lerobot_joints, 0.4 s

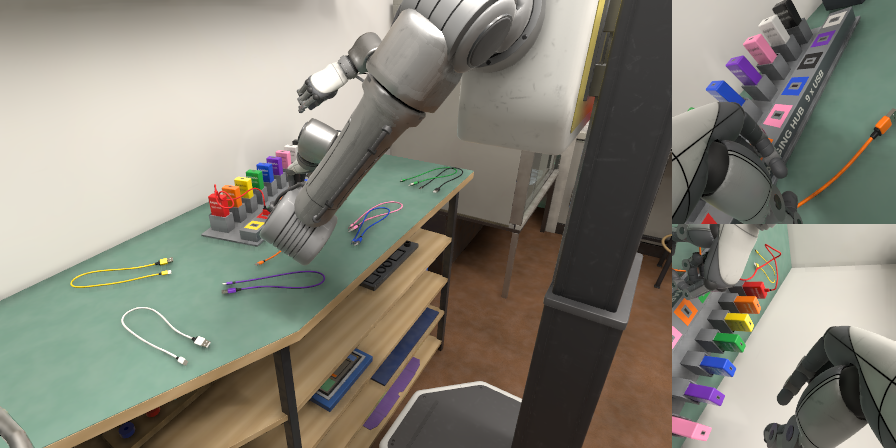R joints 38 54 -49 120 33 -43 -26, 680 -169 1078, 76 -8 -64, 11 99 0, 10, tips 15 32 134, 16 70 136, 7 47 80, -11 43 71. L joints 32 18 -60 100 9 -72 50, 578 -26 867, 0 0 -100, -92 38 0, 6, tips 17 -35 122, 18 -67 124, 7 -47 80, -11 -43 72. Torso joints 848. Base. Camera -137 770 1373, 54 -69 -48, -80 -60 -4
{"right_j1.pos": 37.6, "right_j2.pos": 54.3, "right_j3.pos": -48.6, "right_j4.pos": 119.6, "right_j5.pos": 32.7, "right_j6.pos": -43.2, "right_j7.pos": -26.4, "right_grip.pos": 10, "right_thumb_x.pos": 15.5, "right_thumb_y.pos": 31.6, "right_thumb_z.pos": 134.0, "right_index_x.pos": 16.2, "right_index_y.pos": 69.8, "right_index_z.pos": 135.6, "right_middle_x.pos": 6.8, "right_middle_y.pos": 46.6, "right_middle_z.pos": 79.8, "right_ring_x.pos": -10.7, "right_ring_y.pos": 43.4, "right_ring_z.pos": 71.1, "left_j1.pos": 31.7, "left_j2.pos": 18.2, "left_j3.pos": -59.9, "left_j4.pos": 99.6, "left_j5.pos": 8.5, "left_j6.pos": -71.8, "left_j7.pos": 50.4, "left_grip.pos": 6, "left_thumb_x.pos": 17.0, "left_thumb_y.pos": -34.7, "left_thumb_z.pos": 122.4, "left_index_x.pos": 18.2, "left_index_y.pos": -67.1, "left_index_z.pos": 123.5, "left_middle_x.pos": 6.9, "left_middle_y.pos": -46.8, "left_middle_z.pos": 80.5, "left_ring_x.pos": -10.7, "left_ring_y.pos": -43.4, "left_ring_z.pos": 71.8, "t1.pos": 848.0, "forward.pos": 0.0, "left.pos": 0.0, "turn_left.pos": 0.0}

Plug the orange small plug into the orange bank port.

{"right_j1.pos": 37.6, "right_j2.pos": 54.2, "right_j3.pos": -48.6, "right_j4.pos": 119.6, "right_j5.pos": 32.7, "right_j6.pos": -43.2, "right_j7.pos": -26.4, "right_grip.pos": 10, "right_thumb_x.pos": 15.3, "right_thumb_y.pos": 31.6, "right_thumb_z.pos": 134.0, "right_index_x.pos": 15.7, "right_index_y.pos": 70.2, "right_index_z.pos": 135.6, "right_middle_x.pos": 6.4, "right_middle_y.pos": 46.6, "right_middle_z.pos": 79.2, "right_ring_x.pos": -10.7, "right_ring_y.pos": 43.4, "right_ring_z.pos": 71.2, "left_j1.pos": 31.2, "left_j2.pos": 17.7, "left_j3.pos": -60.1, "left_j4.pos": 98.4, "left_j5.pos": 7.7, "left_j6.pos": -71.1, "left_j7.pos": 50.8, "left_grip.pos": 6, "left_thumb_x.pos": 17.2, "left_thumb_y.pos": -34.2, "left_thumb_z.pos": 121.7, "left_index_x.pos": 17.9, "left_index_y.pos": -67.2, "left_index_z.pos": 123.5, "left_middle_x.pos": 6.1, "left_middle_y.pos": -46.9, "left_middle_z.pos": 80.1, "left_ring_x.pos": -10.7, "left_ring_y.pos": -43.6, "left_ring_z.pos": 71.5, "t1.pos": 848.0, "forward.pos": 0.0, "left.pos": 0.1, "turn_left.pos": 0.0}
